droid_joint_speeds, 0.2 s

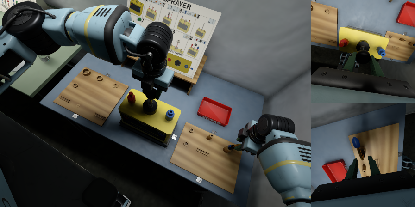R joints 117 58 -105 77 94 -76 104, 555 -456 123, 0 0 -100, -100 -7 0, 31. L joints 128 0 -88 77 -78 95 -98, 481 -71 302, -1 0 -100, 7 -100 0, 39. Torso joints 408. Base. Camera 222 -203 769, 43 19 -88, 49 -87 6

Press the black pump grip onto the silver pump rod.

[-0.06, -0.01, 0.00, -0.02, -0.01, 0.05, -0.01, 0.72, -0.03, 0.01, -0.02, 0.02, -0.03, -0.03, 0.01, 0.73, 0.000, 0.000, 0.000, 0.00]
